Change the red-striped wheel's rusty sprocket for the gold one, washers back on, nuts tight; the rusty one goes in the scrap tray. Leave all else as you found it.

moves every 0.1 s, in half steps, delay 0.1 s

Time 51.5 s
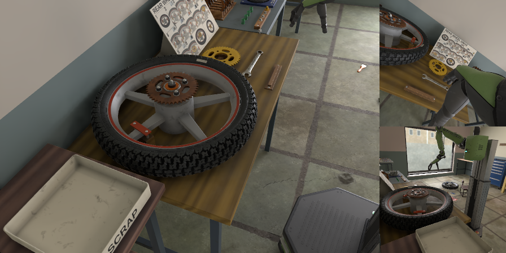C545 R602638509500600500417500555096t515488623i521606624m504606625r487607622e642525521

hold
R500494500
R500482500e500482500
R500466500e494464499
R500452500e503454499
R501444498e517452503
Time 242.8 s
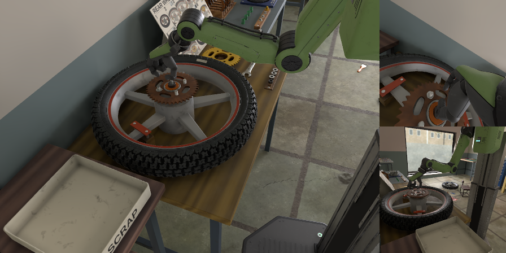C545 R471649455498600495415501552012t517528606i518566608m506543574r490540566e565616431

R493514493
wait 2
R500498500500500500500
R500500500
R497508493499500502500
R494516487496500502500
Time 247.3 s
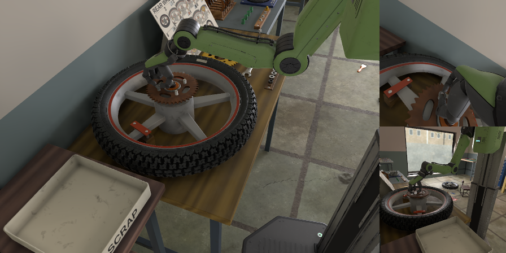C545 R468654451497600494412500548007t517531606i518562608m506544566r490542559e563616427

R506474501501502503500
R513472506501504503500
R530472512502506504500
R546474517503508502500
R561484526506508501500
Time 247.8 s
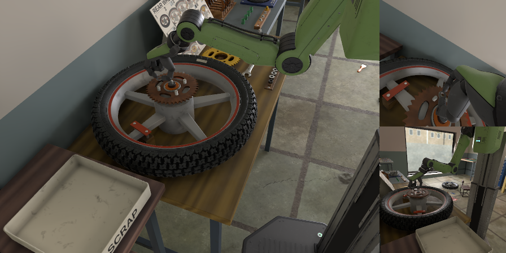C545 R472646453493600495415497552007t517531606i518562608m506544567r490542560e568617430

R573492534508510503500
R584500540510510504500
R589504543511510502500
R592512545509510501500
R594516546509510501500
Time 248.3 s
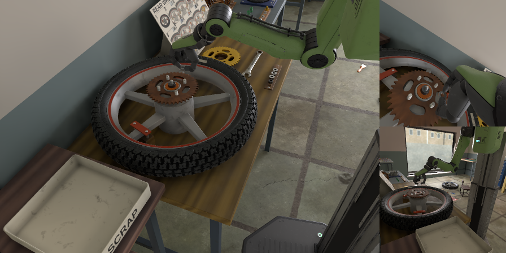C545 R493645463491600504420491559007t517531606i518562608m506544567r490542560e592616440

R594520549507510500500
R594524549506510499500
R592528550506508499500
R590530548504506498500
R590532548502504497500
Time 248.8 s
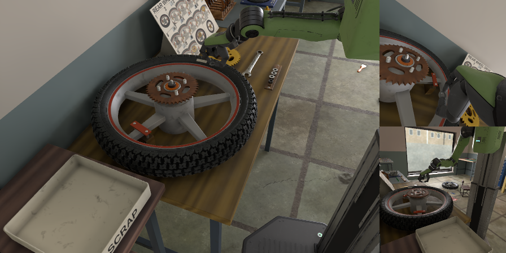C545 R518651476492599510425487565007t517531606i518562608m506544567r490542560e618603457

R588536547500502493500
R588540545498502492500
R588544545495500492500
R586550544494498491500
R585554541494496491500
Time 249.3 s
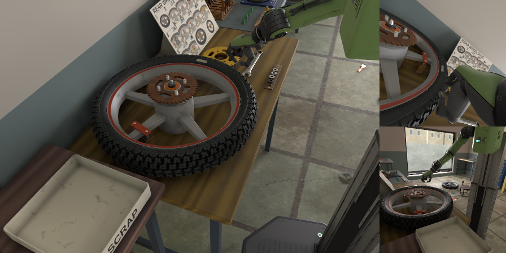C545 R540660487497600509425492566007t517531606i518562608m506544567r490542560e629585469

R583558537494496491500i501496498m500500501
R581558536494496494500
R579562535496496495500
R574562532498494496500
R565560524t500503499m500500499
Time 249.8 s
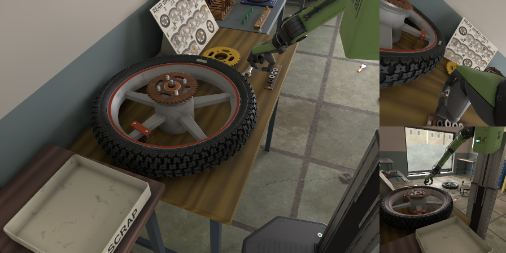C545 R564677498503600503422501563007t517531606i518562608m506544568r490542560e635579469

R551552520500496500500r500500499
R530542512502496501500t500504498i500495498m500501498r500500498
R511532505t500502499i500497499
R500522500503498499500r501500500
R500516500504500498500m500499501r500500501
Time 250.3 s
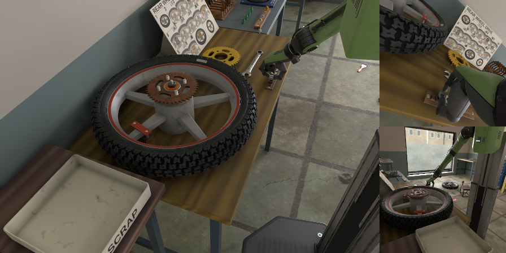C545 R574689501503600503420500560007t517531607i518562608m506545566r490542558e635585464

R498510499r500500502
R500506500501500498500r500500501
R500504500t500501500i500499500m500501500r500500499
Rt500499500i500501500m500501499
R498500499500500500500t500497500i500503500
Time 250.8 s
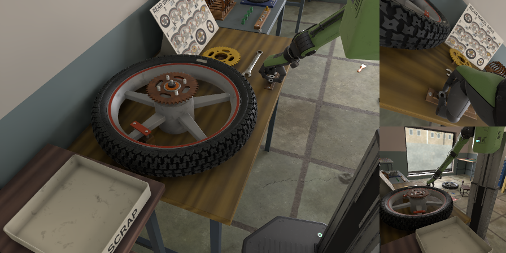C545 R574691501504600505420500560006t517531607i518561608m506544567r490542559e634588462

Rt500496500i500504500
Rt500496500i499505500m500499503r500499503
Rm500499505r500499505
Rm500500506r500499506
Rm500500505r500499505
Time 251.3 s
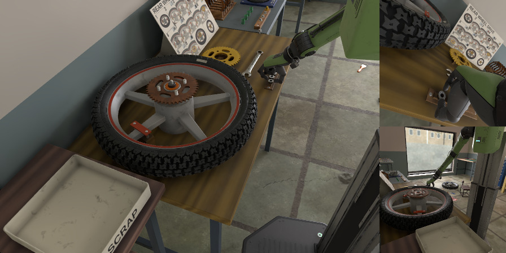C545 R573691501504600505420500560014t517527607i517567608m506544568r490541561e634589462

hold
R500498500m500500502
R500492500499500502500
R500484500496500502500
R500474500494500506500
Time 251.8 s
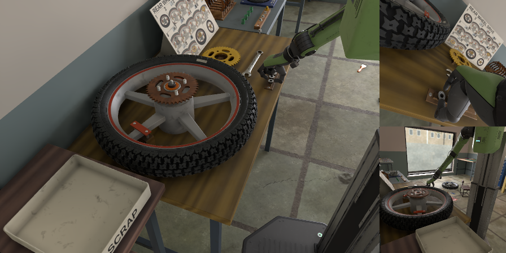C545 R573690501504600505420500560014t517526607i517568608m506544574r490540566e635587463

R502468501491500506500
R500478500
R501492498497500501500
hold
hold
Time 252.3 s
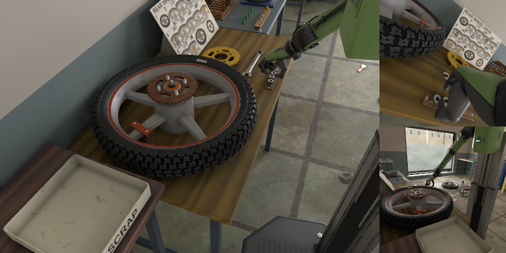C545 R574685501500600500420500560015t517526607i517568608m506544574r490540566e636581467

R499490502498502499500t500496500i500504500
R497478501497506498500t498488502i498512501
R490468496495512497500t497485508i498516509
R481460493495518497500
R463454484496526500500
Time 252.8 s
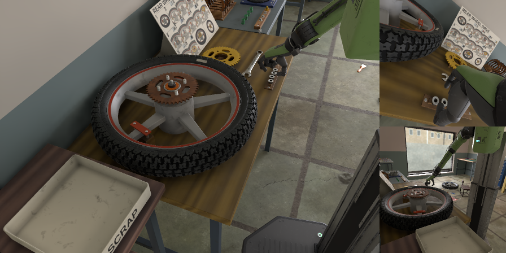C545 R573682501502600498423503563030t516516610i515578611m506544574r490540566e636577470

R447450472495532504500t500497503
R432446462496536510500t500498502
R424444460500534512500t501499501
R419446460503526511500
R416448457505518510500
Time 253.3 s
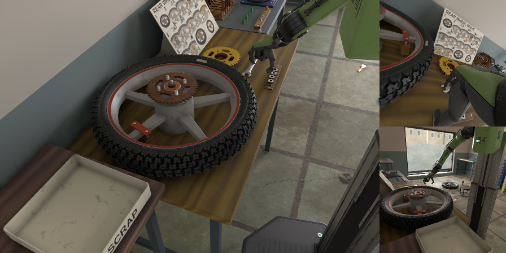C545 R558668494495600495444502582040t515509616i515584617m506544574r490540566e633574474

R414450456506510509500
R413452458507502504500
R412454460506494501500
R409456460506490501500
R408458459504486500500
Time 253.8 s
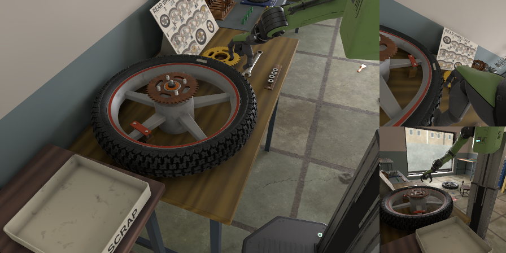C545 R535655483489599501450494586040t515509616i515584617m506544574r490540566e625592465

R409460458504482498500
R407464457505478496500
R405468456503476495500
R403474455501474494500
R403480455500472493500
